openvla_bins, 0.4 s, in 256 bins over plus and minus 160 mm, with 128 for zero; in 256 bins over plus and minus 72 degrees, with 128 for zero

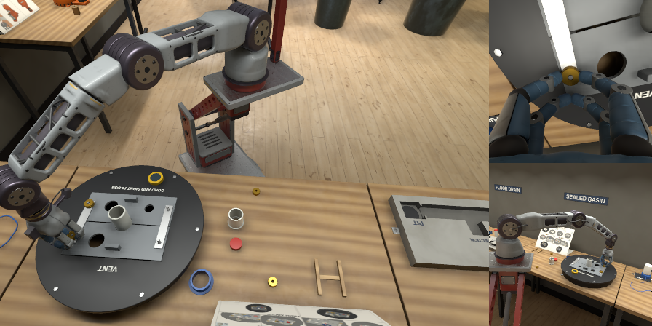R -502 217 779, -3 66 75, 97 21 -15, 21, tips 18 -18 146, 18 19 146, -18 7 142, -18 -6 142. Base. Camera 836, 3 -66 -75

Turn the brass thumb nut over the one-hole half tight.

120 122 134 125 188 196 14 128 128 128 128 128 128 128 128 128 128 128 128 128 128 128
